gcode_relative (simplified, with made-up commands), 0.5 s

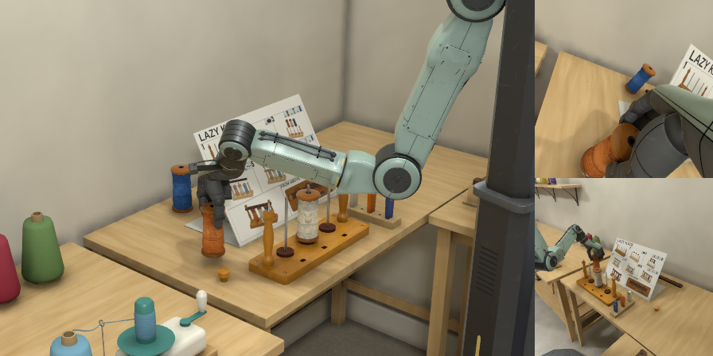R 526 316 121, 0 0 -100, 96 -29 0, 41, tips 20 23 149, 31 84 150, 8 82 150, -14 49 74. Base. Camera -1031 1343 1013, 73 -56 -39, -60 -80 1

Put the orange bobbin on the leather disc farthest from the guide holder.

G91 G1 X-38.4 Y-51.1 Z88.1 A-0.1 B0.0 C4.0 S25.5
M100 (thumb) 0.8 3.2 -1.0
M100 (index) 0.0 -1.5 -0.6
M100 (middle) -0.9 -1.6 -0.9
M100 (ring) 0.0 1.9 -5.6
